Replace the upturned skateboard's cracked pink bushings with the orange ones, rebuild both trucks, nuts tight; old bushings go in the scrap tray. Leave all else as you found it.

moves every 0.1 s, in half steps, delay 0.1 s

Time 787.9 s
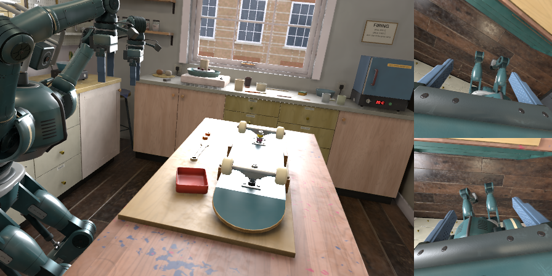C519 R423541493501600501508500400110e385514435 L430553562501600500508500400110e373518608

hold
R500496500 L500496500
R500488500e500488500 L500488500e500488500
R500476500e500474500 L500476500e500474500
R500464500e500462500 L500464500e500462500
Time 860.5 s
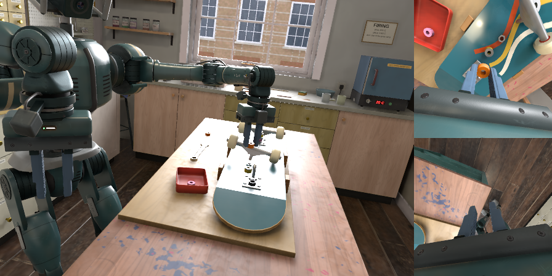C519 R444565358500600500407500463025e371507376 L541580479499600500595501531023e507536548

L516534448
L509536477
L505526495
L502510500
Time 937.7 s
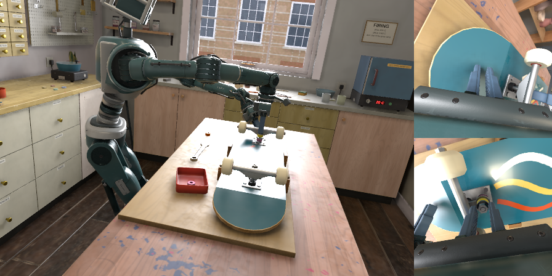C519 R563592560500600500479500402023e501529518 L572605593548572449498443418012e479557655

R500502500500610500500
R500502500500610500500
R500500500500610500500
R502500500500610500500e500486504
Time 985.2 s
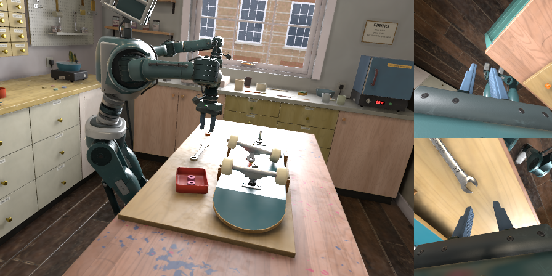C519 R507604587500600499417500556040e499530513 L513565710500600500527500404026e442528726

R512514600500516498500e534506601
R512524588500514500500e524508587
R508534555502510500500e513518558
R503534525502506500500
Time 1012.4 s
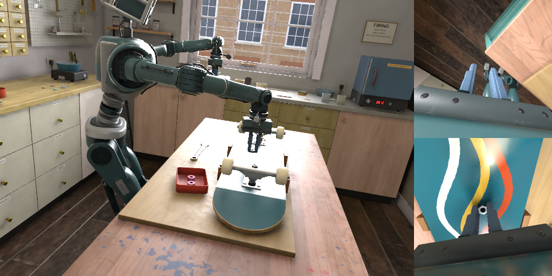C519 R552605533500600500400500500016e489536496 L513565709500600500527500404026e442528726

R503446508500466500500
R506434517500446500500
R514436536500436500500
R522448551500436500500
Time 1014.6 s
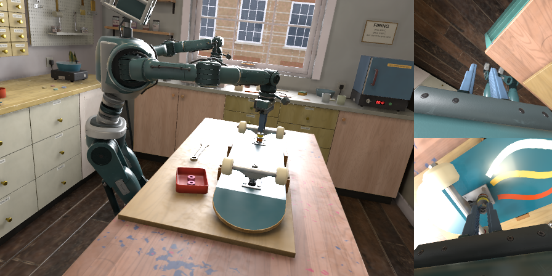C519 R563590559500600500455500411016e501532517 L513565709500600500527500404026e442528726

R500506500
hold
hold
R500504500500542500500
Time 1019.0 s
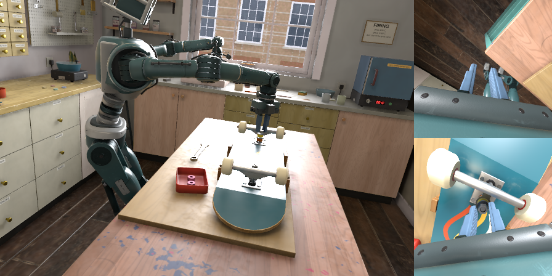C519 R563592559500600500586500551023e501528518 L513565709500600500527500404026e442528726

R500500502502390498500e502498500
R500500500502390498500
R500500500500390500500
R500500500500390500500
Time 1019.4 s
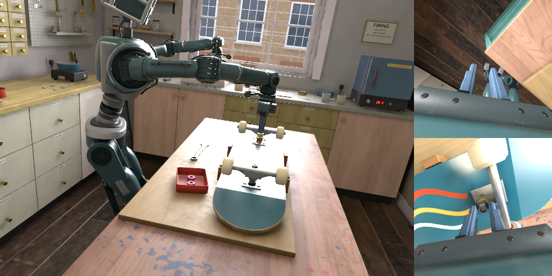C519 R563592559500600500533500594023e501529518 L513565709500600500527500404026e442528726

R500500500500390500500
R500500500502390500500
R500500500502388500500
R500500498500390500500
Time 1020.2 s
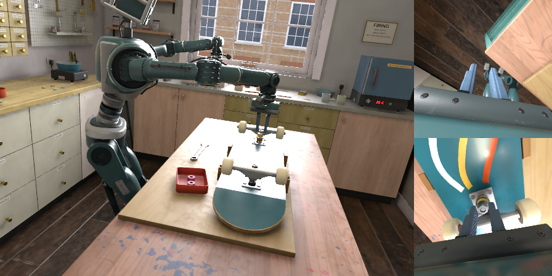C519 R563591559500600500402500519023e501531518 L513565710500600500527500404026e442528726

R500502500500390500500
R500500500500390500500
R500500502500388500500
R500500500502388500500
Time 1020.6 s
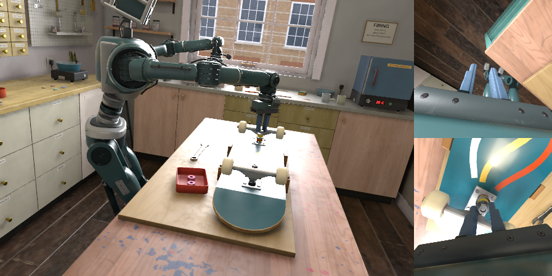C519 R563592559500600500418500443023e501532518 L513565710500600500527500404026e442528726

R500500500502390500500e500498500
R500500498500390500500
R500500500500390500500
R500500502500414500500
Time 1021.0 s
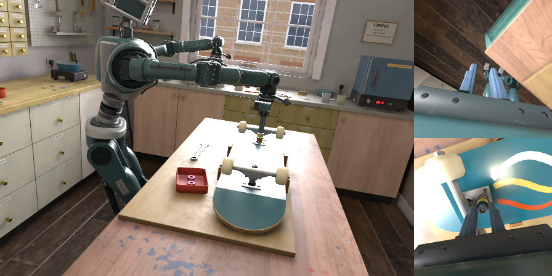C519 R563592559500600500485500401023e501532517 L513565709501600500527500404026e442528726

R500500500500456500500
hold
hold
hold
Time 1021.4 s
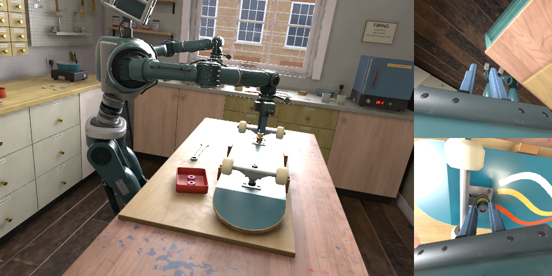C519 R563592559500600500515500401023e501533518 L513565709500600500527500404026e442528726

R500500500500502500477
hold
hold
hold
R500500500500524500500
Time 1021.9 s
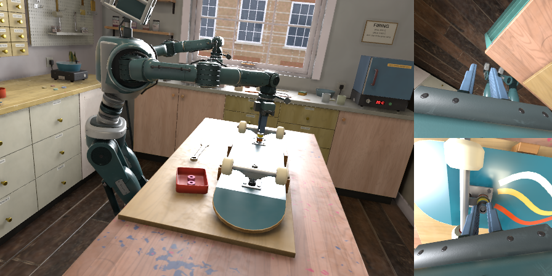C519 R563592559500600500514500401016e501533518 L513565710500600500527500404026e442528726

R500500500500566500500
R500500500500598500500
R500500500500608500500
R500500500498610500500e500490502
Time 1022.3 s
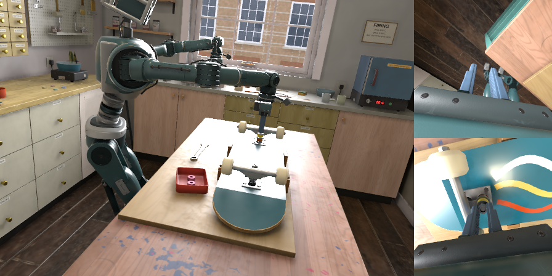C519 R563592559500600500473500404016e501533517 L513565710500600500527500404026e442528726

R500500500498610500500
R500500500500610500500
R500500500500610500500
R500500500498610502500
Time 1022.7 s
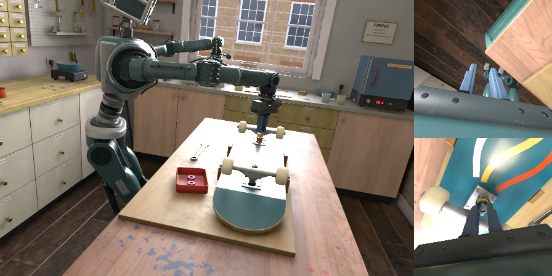C519 R563592559500600500412500452016e501532517 L513565710500600500527500404026e442528726

R500500500498610502500
R500500500500610500500
R500500500500612500500
R500500500498612502500e501490506
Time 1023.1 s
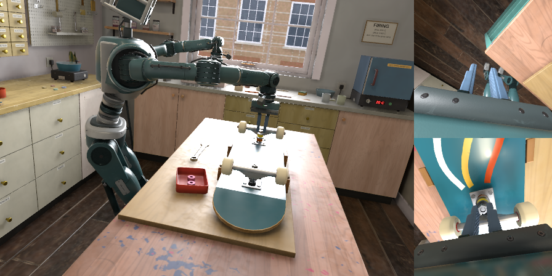C519 R563592559500600500402500520016e501531517 L513565709500600500527500404026e442528726

R500500500500610502500
R500500500500610502500
R500500500498610502500
R500500500498610502500
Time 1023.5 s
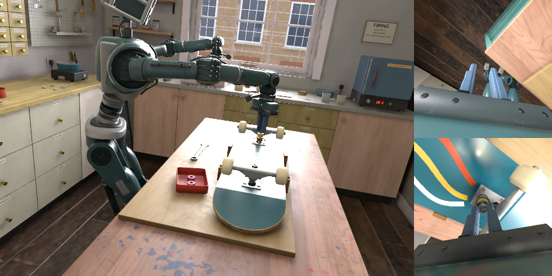C519 R563592559500600500456500590016e501530518 L513565710500600500527500404026e442528726

R500500500498610502500
R500500500498610500500
R500500500498610500500e500492502
R500500500498610502500
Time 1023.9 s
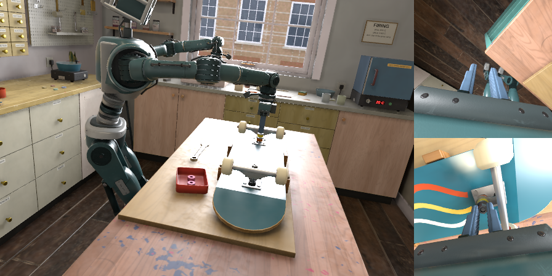C519 R563592559500600500534500594016e501530518 L513565709500600500527500404026e442528726

R500500500498610502500
R500500500498612502500
R500500500498612502500
R500500500498610502500e499486506
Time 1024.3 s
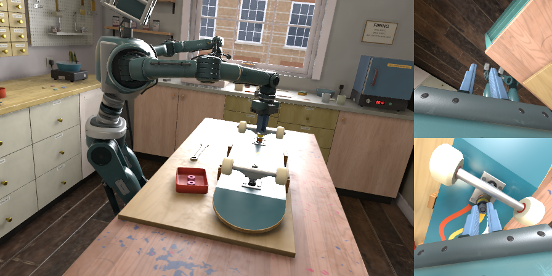C519 R563592559500600500592500540016e501528518 L513565709501600500527500404026e442528726

R500500500498610502500
R500500500498586502500
R500500500500544502500
hold
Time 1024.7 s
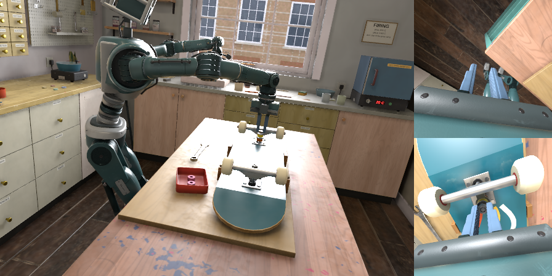C519 R563592559500600500595500468016e501526519 L513565709500600500527500404026e442528726

hold
R500500500500500500510
R500500500500500500507
hold
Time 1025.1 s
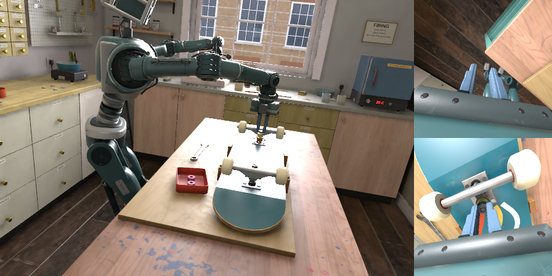C519 R563592559500600500593500462018e501526519 L513565709500600500527500404026e442528726

hold
R500500500500492500500
R500500500500454500500
R500500500500414500500
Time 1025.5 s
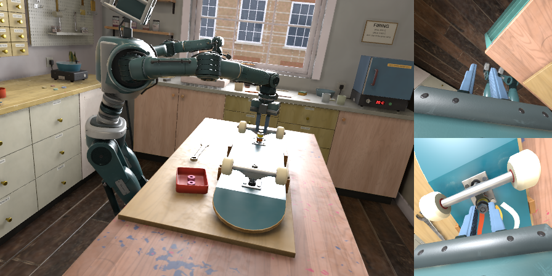C519 R563592559500600500593500464023e501526519 L513565709500600500527500404026e442528726

R500502500500394500500
R500500500502390500500
R500500500500390500500
R500500500500390500500
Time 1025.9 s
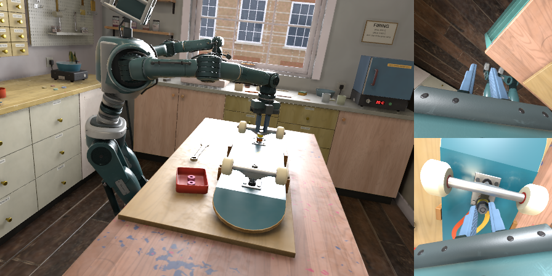C519 R563592559500600500594500533023e501528518 L513565710500600500527500404026e442528726

R500500500500390500500
R500500500502390500500
R500502500502390500500e500500500
R500500500500390500500
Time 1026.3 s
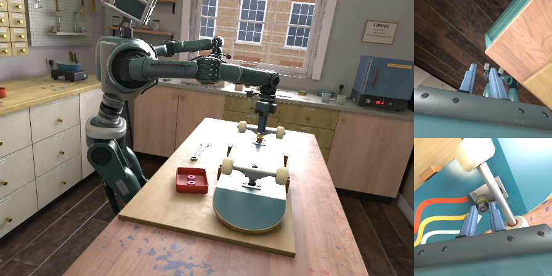C519 R563592559500600500542500591023e501530518 L513565710500600500527500404026e442528726

R500498500500390498500
R500500500502390500500
R500500500502390500500
R500500500500390500500
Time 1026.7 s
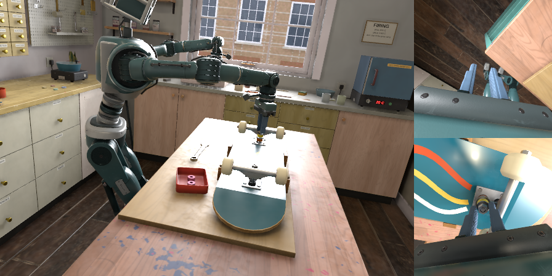C519 R563592559500600500464500593023e501530518 L513565709500600500527500404026e442528726

R500500500500390500500
R500500500502390500500
R500502500502390500500
R500500500500388498500e498496498
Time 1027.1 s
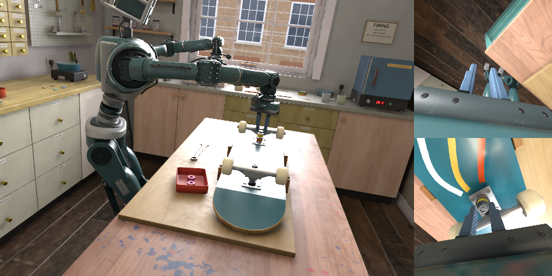C519 R563592559500600500408500539023e502531518 L513565710500600500527500404026e442528726

R500500500500388498500
R500498500502390500500
R500502500500390502500
R500500500500390500500
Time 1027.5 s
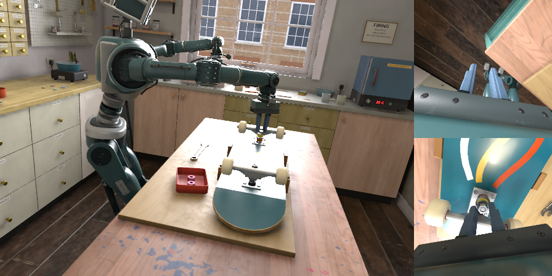C519 R563592559500600500408500460023e501532518 L513565710500600500527500404026e442528726

R500500500500390500500
R500500500502390500500
R500500500502390500500
R500500500500398500500
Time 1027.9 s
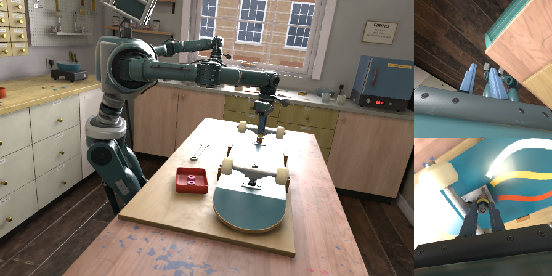C519 R563592560500600500466500406023e501533518 L513565709500600500527500404026e442528726

R500500500500434500500
R500500500500474500500
hold
R500500500
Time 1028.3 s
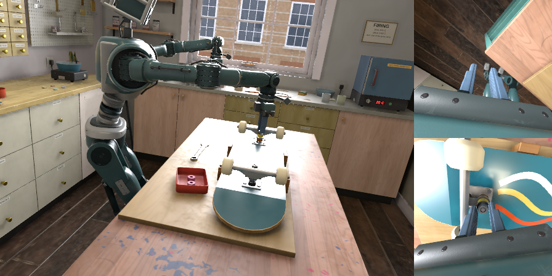C519 R563592559500600500514500401023e501534517 L513565710500600500527500404026e442528726

R500500500500502500477
hold
hold
R500500500
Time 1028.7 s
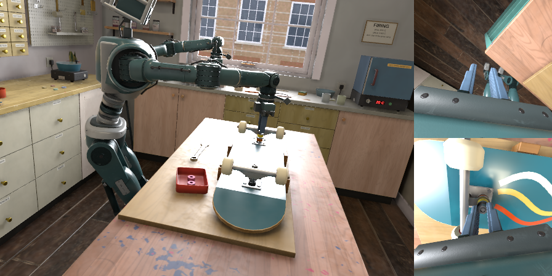C519 R563592559500600500514500401016e501534517 L513565710500600500527500404026e442528726

R500500500500506500500
R500500500500544500500e502492502
R500500500500586500500
R500500500500606500500
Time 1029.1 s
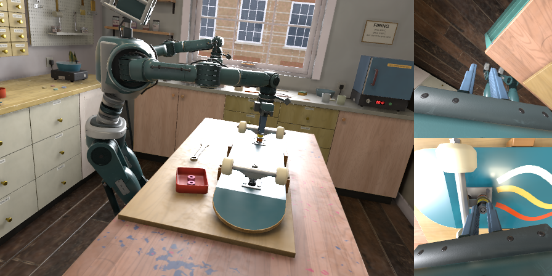C519 R563592559500600500501500400016e501533518 L513565709500600500527500404026e442528726

R500500500498610500500
R500500500498610500500
R500500500498610500500
R500500500498610500500
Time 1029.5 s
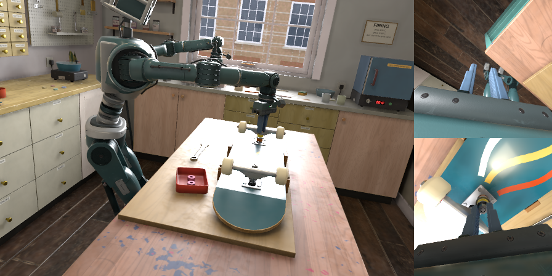C519 R563592559500600500430500429016e501532517 L513565709500600500527500404026e442528726

R500500500498610502500e500490504
R500500500498610502500
R500500500498610502500
R500500500500610502500
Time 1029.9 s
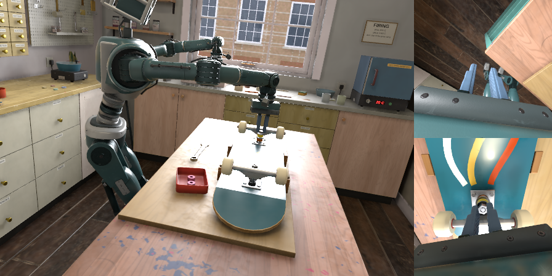C519 R563592559500600500401500511016e501531518 L513565710500600500527500404026e442528726

R500500500500610502500
R500500500498610502500
R500500500498612502500
R500500500500612502500
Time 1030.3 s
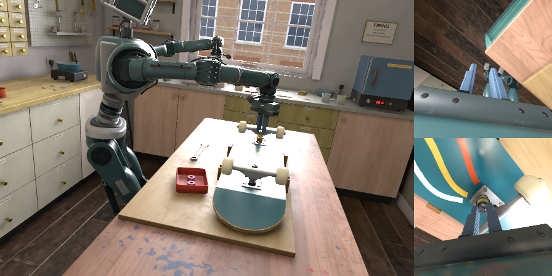C519 R563592559500600500439500579016e501531518 L513565709500600500527500404026e442528726

R500500500500610500500e502492502
R500500500498610502500
R500500500498610502500
R500500500500610500500
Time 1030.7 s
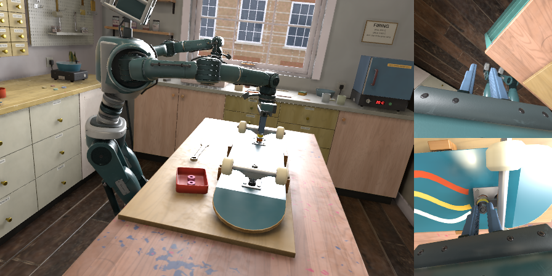C519 R563592559500600500515500599016e501530518 L513565709501600500527500404026e442528726

R500500500498610500500
R500500500498610502500e501492506
R500500500500610500500
R500500500498610500500
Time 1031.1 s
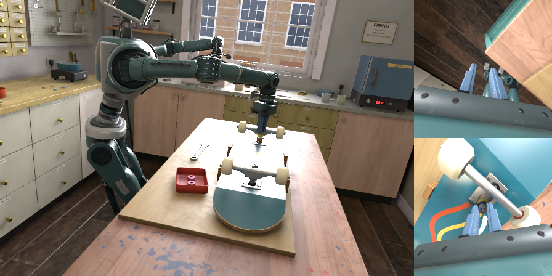C519 R563592559500600500581500558016e501529518 L513565709500600500527500404026e442528726

R500500500498612502500
R500500500500612502500
R500500500500602502500
R500500500500564502500e500490504
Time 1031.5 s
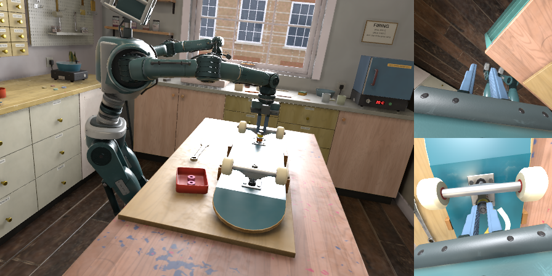C519 R563592559500600500598500481016e501528518 L513565709500600500527500404026e442528726

R500500500500526502500
hold
hold
R500500500500498502510
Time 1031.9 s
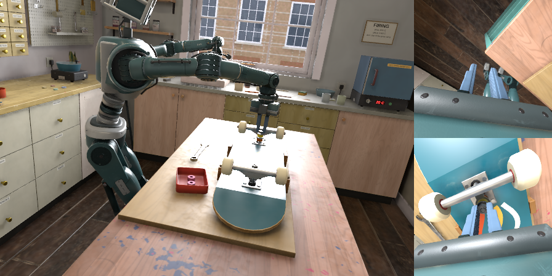C519 R563592559500600500593500462016e501527519 L513565709501600500527500404026e442528726

R500500500500498500507
hold
hold
R500500500500494502500
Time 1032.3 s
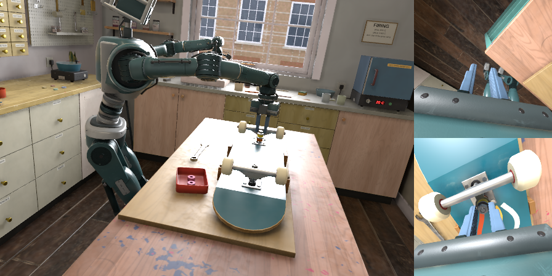C519 R563592559501600500593500463023e501527519 L513565709500600500527500404026e442528726

R500500500500456502500
R500500500500414500500
R500500500500394500500
R500500500502390500500
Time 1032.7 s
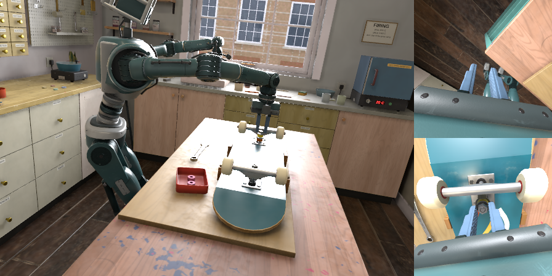C519 R563592559500600500600500503023e501527519 L513565710500600500527500404026e442528726

R500502500502390500500
R500500500500390498500
R500500500500390498500
R500500500500390500500
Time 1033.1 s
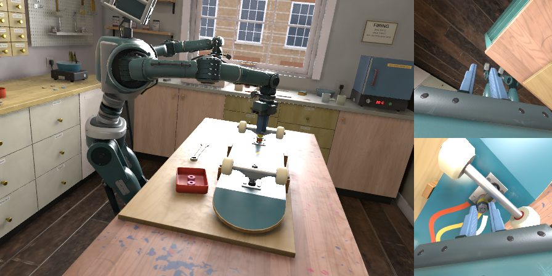C519 R563592560500600500567500574023e501529518 L513565709500600500527500404026e442528726

R500500498500390500500
R500500500502390500500e500498500
R500500500502390500500
R500500500500390500500
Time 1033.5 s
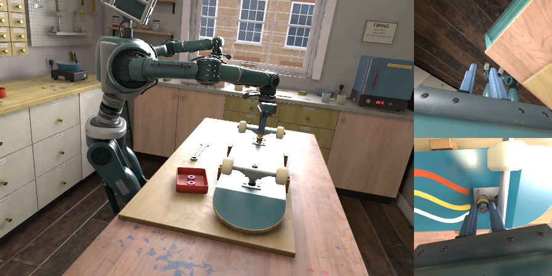C519 R563592559500600500493500600023e501530518 L513565709500600500527500404026e442528726

R500500500500390500500
R500500500502390500500
R500500500502390500500
R500500500500390500500
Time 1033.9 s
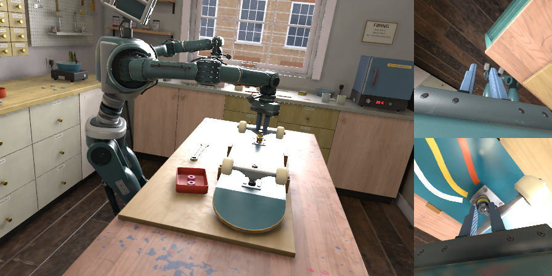C519 R563592559500600500430500572023e501531518 L513565710500600500527500404026e442528726

R500500500500390500500
R500500500502388500500
R500500500502388500500e500498500
R500500500500390500500
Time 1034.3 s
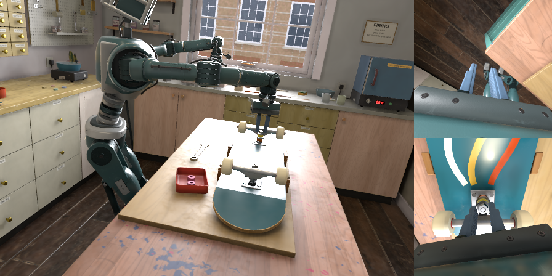C519 R563592559500600500401500489023e502532518 L513565710500600500527500404026e442528726

R500500500500390498500
R500500500502390500500
R500500500502390500500
R500500502502390500500
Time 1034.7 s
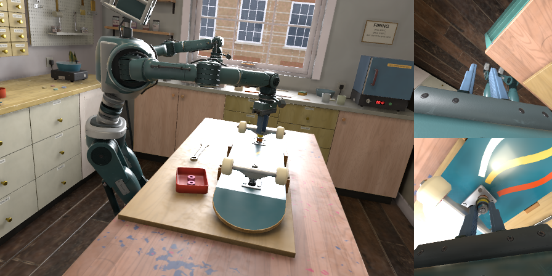C519 R563592559500600500439500421023e501532518 L513565709500600500527500404026e442528726

R498500500500390500500
R500500498500398500500
R500500500500434500500
R500500500500474500500
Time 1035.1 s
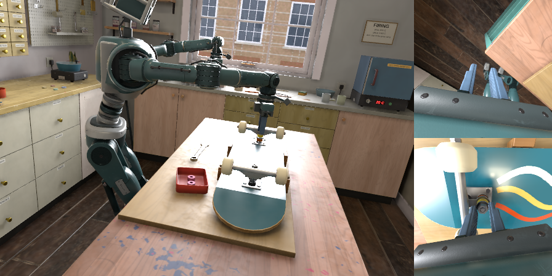C519 R563592559500600500509500400023e501534517 L513565709500600500527500404026e442528726

R500500502
hold
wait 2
R500500500500500500477
hold
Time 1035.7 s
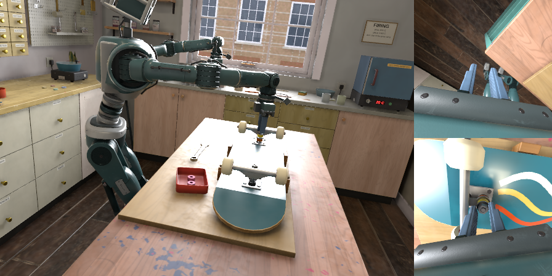C519 R563592559500600500514500401023e502534518 L513565709500600500527500404026e442528726

hold
R500500500
R500500500500524500500e498490500
R500500500500568500500
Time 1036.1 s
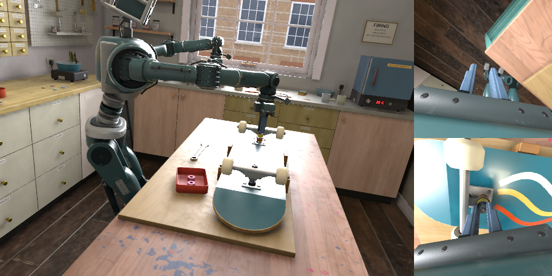C519 R563592559500600500513500401016e502534518 L513565709500600500527500404026e442528726

R500500500500598500500
R500500500500608500500
R500500500498610500500
R500500500498610500500
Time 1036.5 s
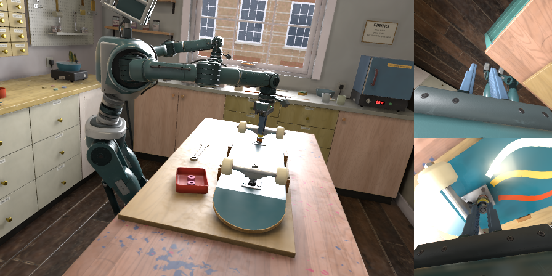C519 R563592559500600500455500411016e501532517 L513565709500600500527500404026e442528726

R500500500498610500500
R500500500498610502500
R500500500498612502500
R500500500498612502500
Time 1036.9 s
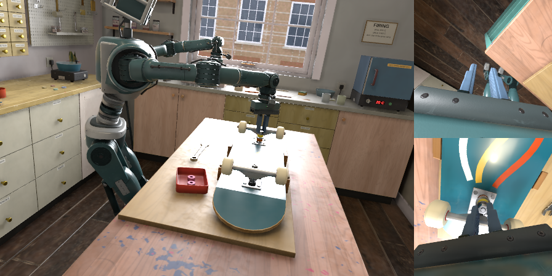C519 R563592559500600500402500480016e501532517 L513565709500600500527500404026e442528726

R500500500498610502500e500488504
R500500500498610502500
R500500500500610502500
R500500500500610502500
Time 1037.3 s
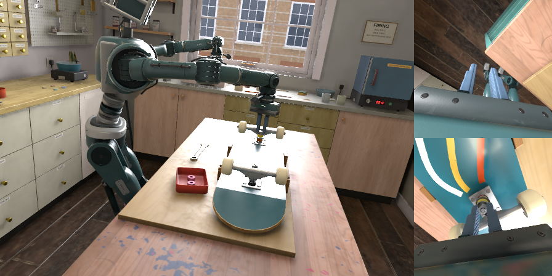C519 R563592559500600500418500557016e501531518 L513565709501600500527500404026e442528726

R500500500500610502500
R500500500500610502500
R500500500500610502500
R500500500500612502500
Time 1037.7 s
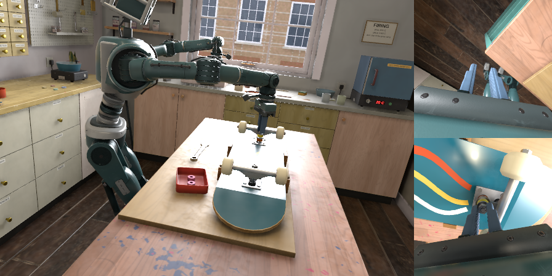C519 R563592559500600500484500599016e501530518 L513565709500600500527500404026e442528726

R500500500500612502500
R500500500500610502500e500488504
R500500500500610502500
R500500500498610502500
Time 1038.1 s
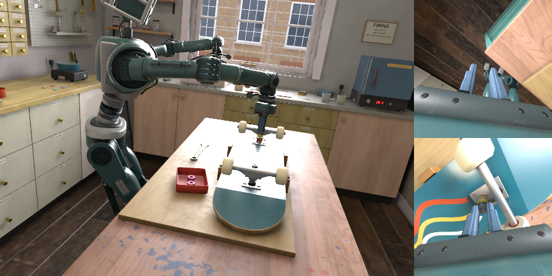C519 R563592559501600500561499580016e501529518 L513565709500600500527500404026e442528726

R500500500498610502500
R500500500500610502500
R500500500500610502500
R500500500500610502500
